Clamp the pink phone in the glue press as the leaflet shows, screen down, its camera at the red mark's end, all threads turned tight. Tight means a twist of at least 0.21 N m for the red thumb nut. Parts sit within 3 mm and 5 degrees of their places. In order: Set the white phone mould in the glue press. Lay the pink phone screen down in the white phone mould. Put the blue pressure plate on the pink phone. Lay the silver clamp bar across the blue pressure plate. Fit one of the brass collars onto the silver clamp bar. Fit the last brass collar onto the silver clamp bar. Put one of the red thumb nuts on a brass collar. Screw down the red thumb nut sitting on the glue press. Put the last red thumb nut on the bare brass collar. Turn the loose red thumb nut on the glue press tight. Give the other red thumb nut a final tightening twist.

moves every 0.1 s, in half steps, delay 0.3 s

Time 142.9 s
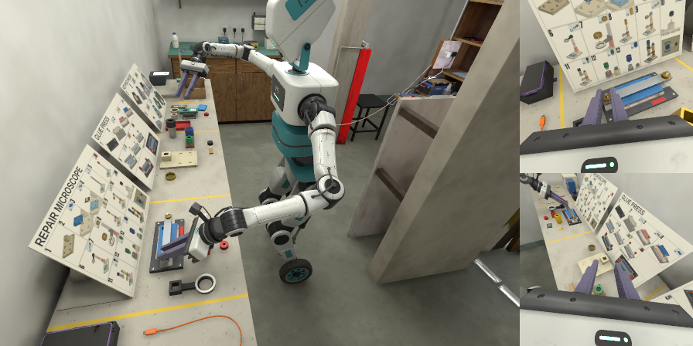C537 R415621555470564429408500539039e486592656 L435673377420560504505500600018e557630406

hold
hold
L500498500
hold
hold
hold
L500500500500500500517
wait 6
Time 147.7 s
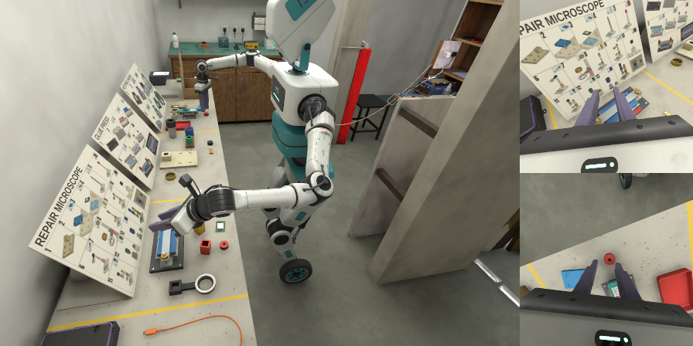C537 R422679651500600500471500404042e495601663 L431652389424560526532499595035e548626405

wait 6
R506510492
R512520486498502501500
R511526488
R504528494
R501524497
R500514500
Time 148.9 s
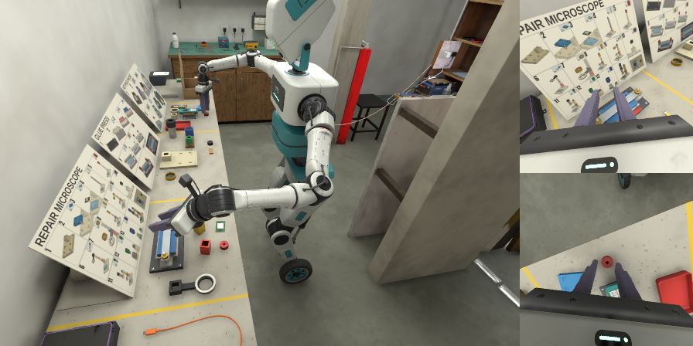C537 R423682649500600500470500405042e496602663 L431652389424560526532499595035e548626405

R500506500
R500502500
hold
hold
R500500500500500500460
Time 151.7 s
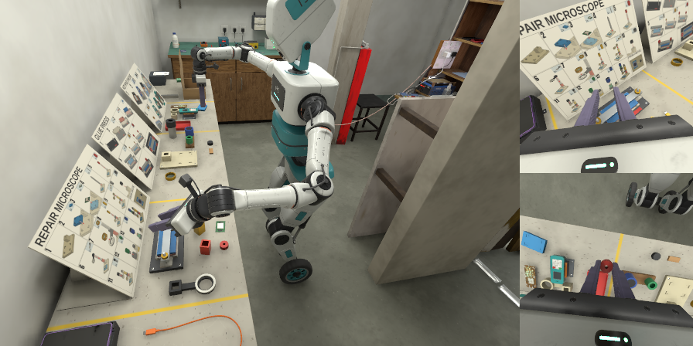C537 R428652606500600501523501403027e485593655 L431652389424560526532499595035e548625405

B500500502
B502500508
B503500516
B505500524
R499500498 L501500497 B507500532
B508500540
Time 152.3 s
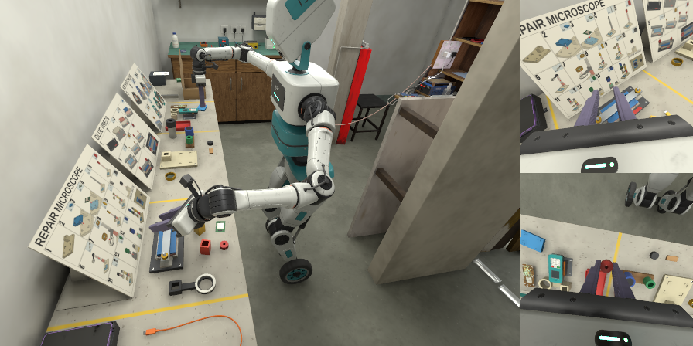C537 R427652604500600500523500403027e483593654 L432652388424560525531499595035e549625405

R499500498 L502502499 B509501547
B511501553
L501500497 B512501559
R497500499 B513500564
B514501569
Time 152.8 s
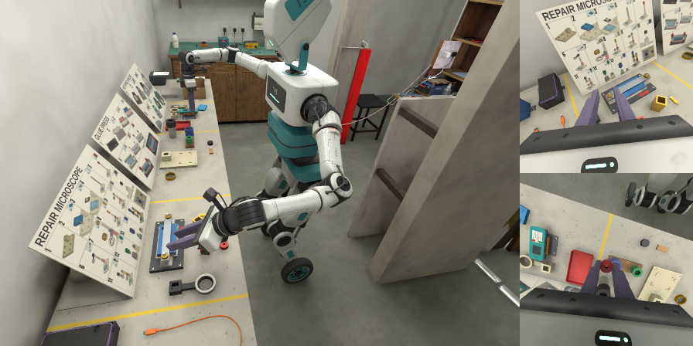C537 R416652584500600500536500407027e464593641 L450652371421560514518499598035e564625404

L502500499 B515501573
R501500497 L502502499 B515501576
B516501578
B516501579
B516501580
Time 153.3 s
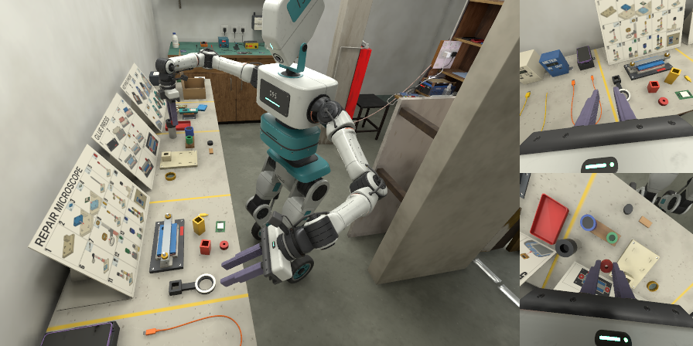C537 R402652544500600501559500419027e434593611 L490652346420560494492499600035e591625407

R500500500498498501500 B516501580
B516501579
B516501576
B515501573
B514501570
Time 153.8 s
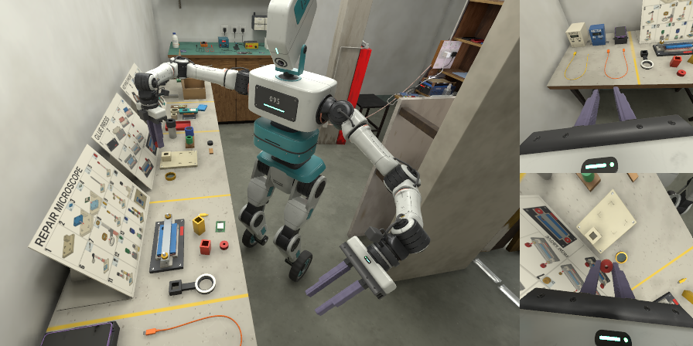C537 R400652492500600500581500442027e410593566 L544652331426560470462499592035e622625420

B513501566
B512501561
B511501554
B510500548
R499498503 L498500501 B509500541
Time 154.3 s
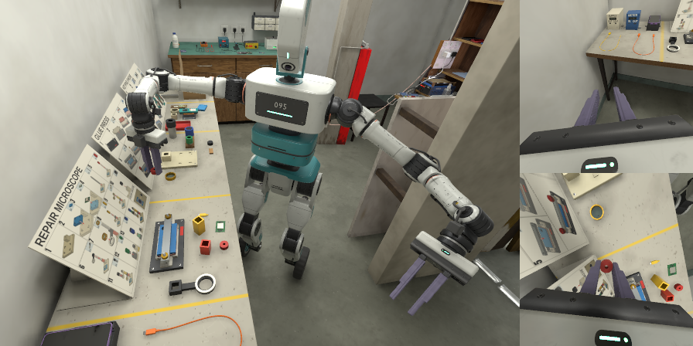C537 R412652447500600500594500467027e401593521 L595652332437560450438499578035e645625439

L497500499 B507500534
B505500526
R500500500500502500500 B503500518
R499500503 L496498499 B502500510
hold
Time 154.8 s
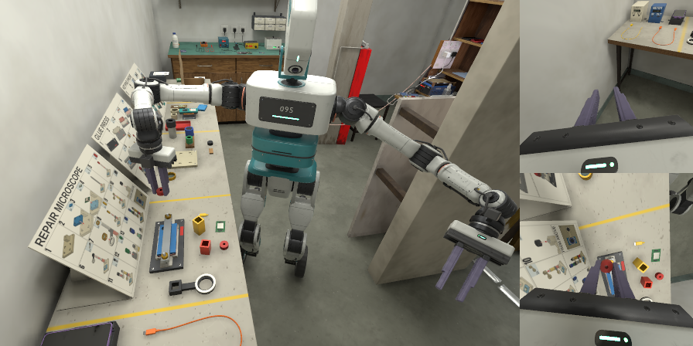C537 R426652421500600500599500484027e402593492 L626652340447560440425499566035e656625454

R498500501
hold
hold
hold
R500516500 L500500500
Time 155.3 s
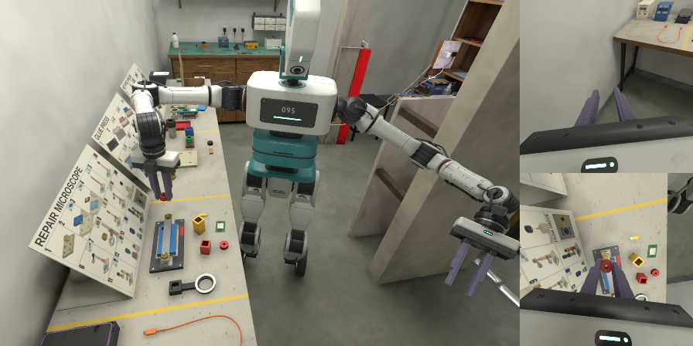C537 R429652416500600500599500487027e402593486 L631652342449560438423499563035e658625458

R500532500
R499552498
R501562497
R502552499
R500532500
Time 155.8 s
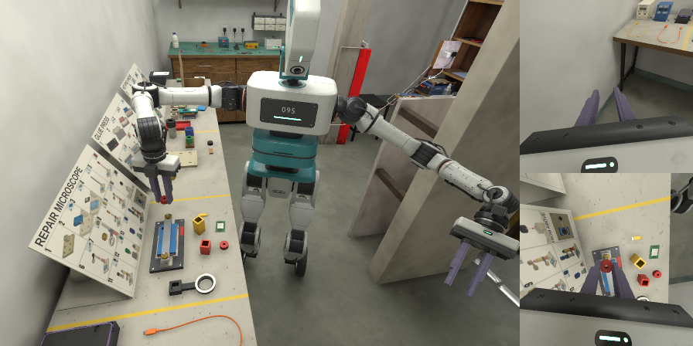C537 R429657416500600500599500486027e402594486 L631652342449560438423499563035e658625458

R500516500
hold
hold
hold
hold
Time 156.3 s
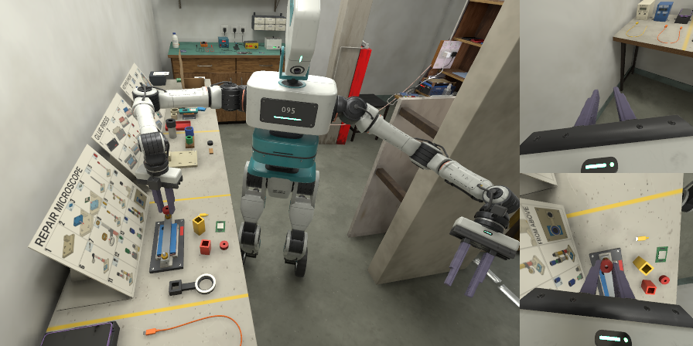C537 R429667416500600500599500486027e402597486 L631652342449560438423499563035e658625458

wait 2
R498506501
R496512501499500498500
R496514501
R498512501
R500510500
R500508500
hold
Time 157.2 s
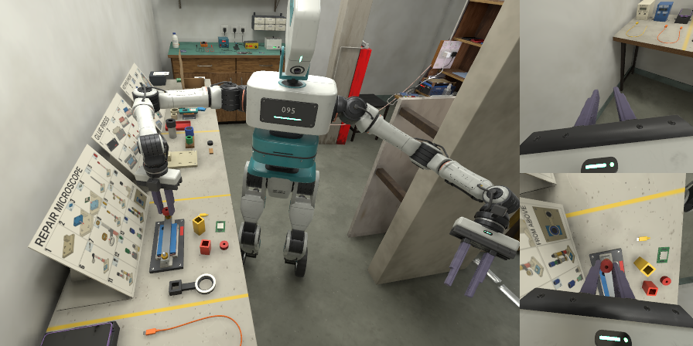C537 R428669416501600500599499487027e402598487 L631652342449560438423499563035e658625458

R500502500
hold
hold
hold
hold
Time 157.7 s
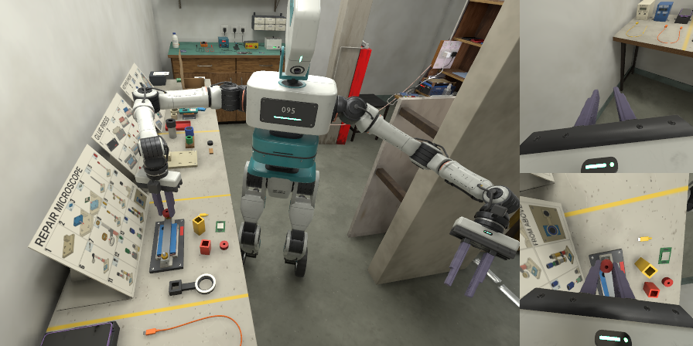C537 R428671416501600500599499487027e402599487 L631652342449560438422499563035e658625458

hold
R500500500500546500500
R500500500500592500500
R501500502500606500500e501494497
R500500500502608499500
R500500500499608498500
R500500500499608498500
R500500500499608498500
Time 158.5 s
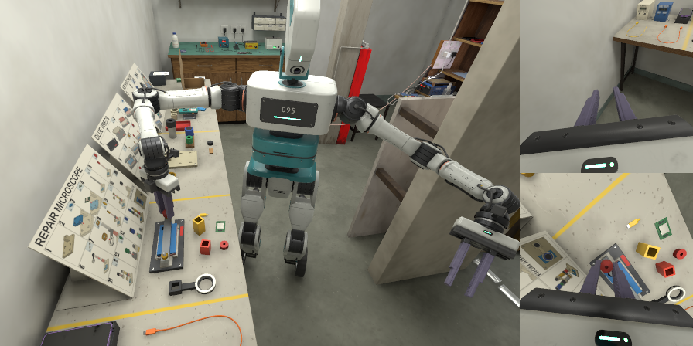C537 R428671416500600500577500436027e402598487 L631652342449560438423499563035e658625458

R501500497499608498500e500494500 Le502500499
R501500497499608498500
R501498497499610498500
R501498497499610498500
R501498497499608498500
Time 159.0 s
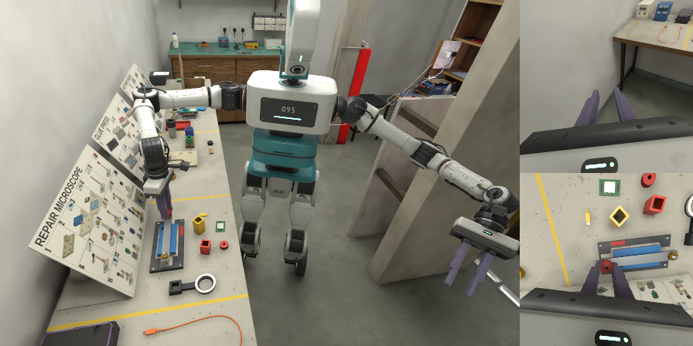C537 R428671417500600500484500401026e402598487 L631652342449560438423499563035e658625458

R501498497499608498500
R501498497499608498500e501494497
R499498498499608498500
R499498496499608496500
R499498496499608496500
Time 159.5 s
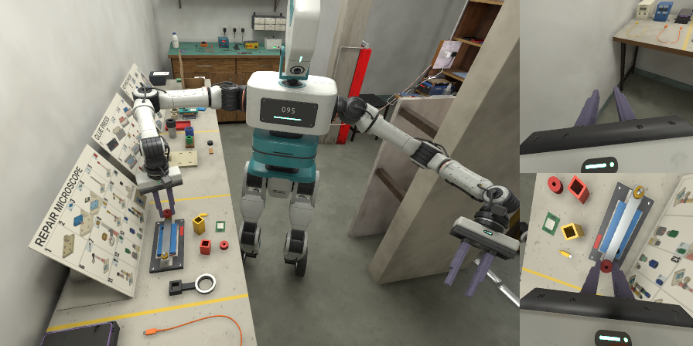C537 R428671417500600500406500465026e402599487 L631652342449560438422499563035e658625458

R499498496499610498500
R499498496499610498500e503494495
R499498496499608498500
R499498498499608498500
R499498498499608498500
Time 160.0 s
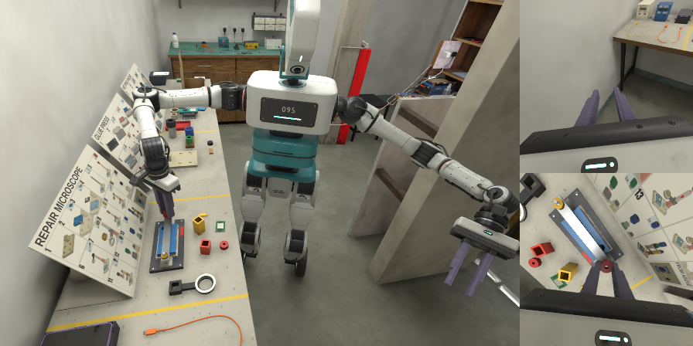C537 R428671417500600500423500563026e402598487 L631652342449560438422499563035e658625458

R499498498501608497500
R497498499501608497500e501494497
R497498499499610498500
R497498499500604500516
R497498499502572499500
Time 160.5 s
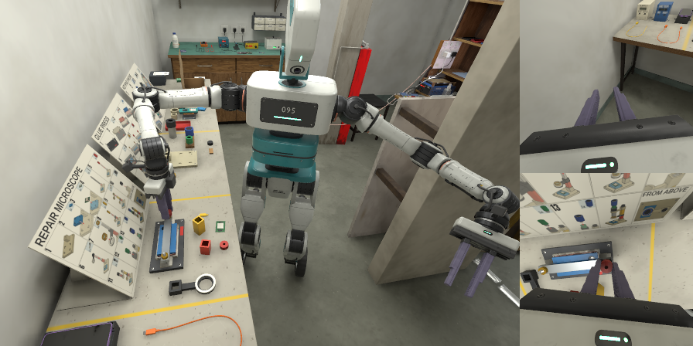C537 R429671416500600500516500599026e402598487 L631652342449560438423499563035e658625458

R499498498500536500500
R499498498500514500500
hold
R501500502
hold
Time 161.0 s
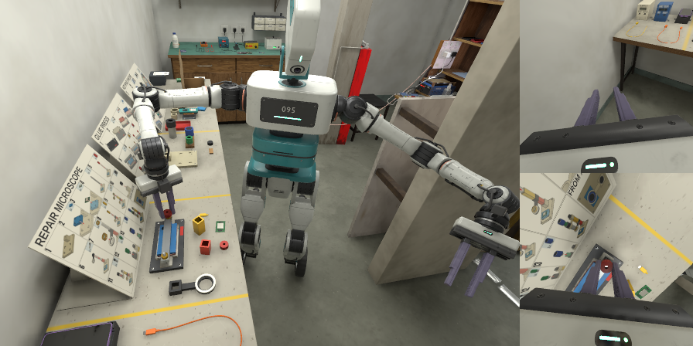C537 R428671416500600499580500560027e402598487 L631652342449560438422499563035e658625458

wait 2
R500504500
R500506500500492500500
R500504500500454500500
R500500500500414500500
R500500500498398501500
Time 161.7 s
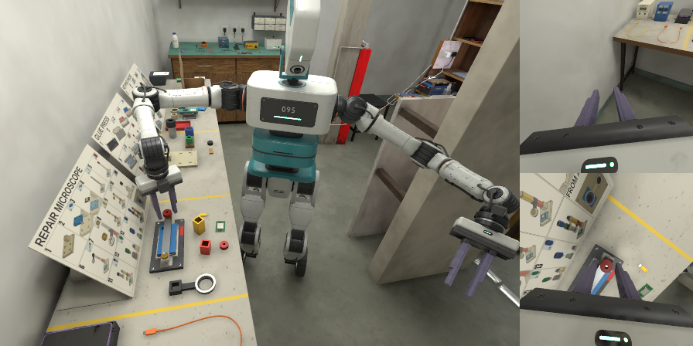C537 R428671416501600500581500559042e402598487 L631652342449560438423499563035e658625458

R500500500498394501500e501492502
R500500500500394500500
R499498498500394500500
R500500500498394501500
R498500501498394501500
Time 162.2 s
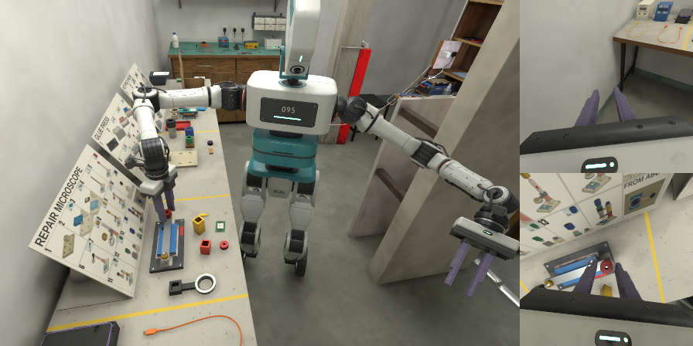C537 R428672416501600499518500598042e402598487 L631652342449560438422499563035e658625458

R500500500498392501500
R500500500500392500500
R500500500500394500500e501496497
R500500500498394501500
R500500500498394501500
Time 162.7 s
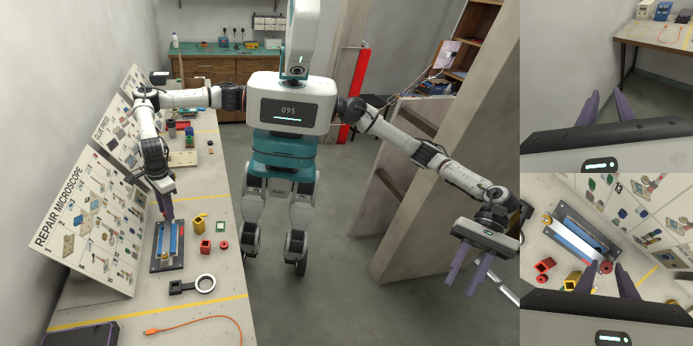C537 R428672416501600499425501566042e402598487 L631652342449560438422499563035e658625458

R500500500500394500500
R500500500500394500500
R500500500498394501500e501496497
R500500500498394501500
R500500500500392500500
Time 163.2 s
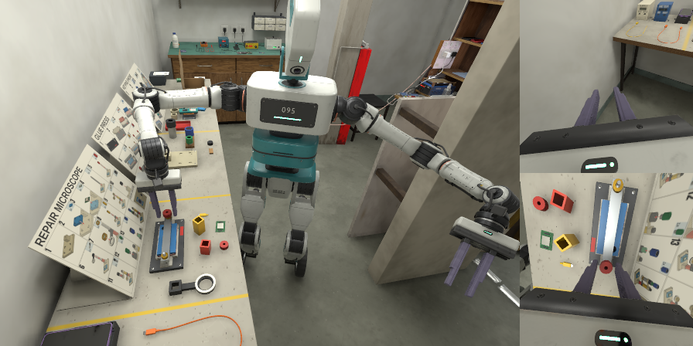C537 R428672416501600500405501470042e402599487 L631652342449560438423499563035e658625458

R500502500500392500500
R499500498498394501500
R500500500498394501500e501496497
R501500502500394500500
R500500500500394500500
